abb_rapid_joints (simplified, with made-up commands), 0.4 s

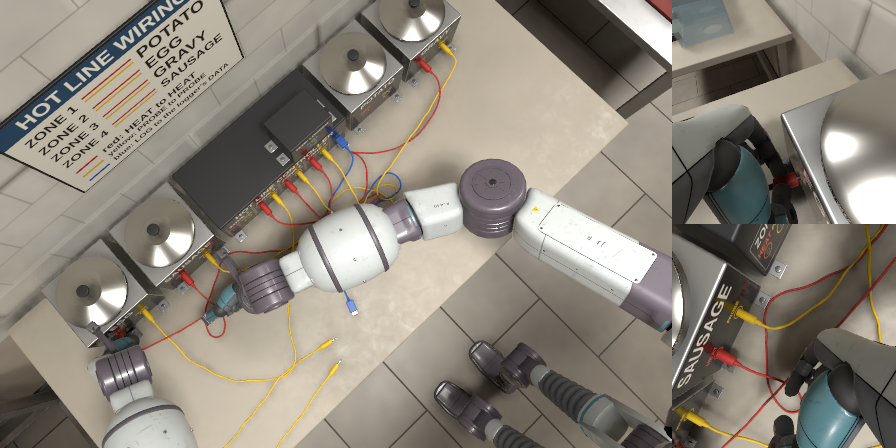R joints 89 1 -84 70 -114 61 -14, 767 342 85, 21 87 -45, 4 -47 -88, 14, tips 24 34 133, 26 83 135, 9 54 93. L joints 105 51 -110 65 -107 54 -63, 879 526 38, 29 -37 -88, -14 -93 34, 0, tips 24 -43 133, 27 -71 136, 9 -56 79. Torso joints 500. Base. Camera 551 151 1260, 13 -12 -98, -73 -68 -2
T_ROB_R: MoveAbsJ [88.5,1.4,-83.6,70.1,-114.2,60.8,-13.7], v10, fine, tool0;
T_ROB_R: g_MoveTo 14.0;
T_ROB_R: Set_thumb [24.2,33.9,133.4];
T_ROB_R: Set_index [25.6,82.6,135.4];
T_ROB_R: Set_middle [8.6,53.9,92.5];
T_ROB_L: MoveAbsJ [104.6,50.6,-110.5,65.0,-106.7,53.6,-63.3], v10, fine, tool0;
T_ROB_L: g_MoveTo 0.1;
T_ROB_L: Set_thumb [24.1,-43.0,132.6];
T_ROB_L: Set_index [26.9,-71.2,135.6];
T_ROB_L: Set_middle [8.9,-55.7,78.8];
Set_torso [499.5];
Set_base [0.0,0.0,0.0];

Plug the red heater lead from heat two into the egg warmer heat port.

T_ROB_R: MoveAbsJ [88.4,1.3,-83.5,69.6,-114.0,60.7,-14.0], v10, fine, tool0;
T_ROB_R: g_MoveTo 13.9;
T_ROB_R: Set_thumb [24.1,34.0,133.5];
T_ROB_R: Set_index [25.5,82.5,135.4];
T_ROB_R: Set_middle [8.6,54.0,92.2];
T_ROB_L: MoveAbsJ [104.3,49.2,-110.1,62.9,-106.1,54.0,-62.6], v30, fine, tool0;
T_ROB_L: g_MoveTo 0.0;
T_ROB_L: Set_thumb [27.0,-60.0,123.5];
T_ROB_L: Set_index [30.8,-53.7,125.2];
T_ROB_L: Set_middle [8.9,-55.7,78.9];
Set_base [0.1,0.0,0.0];
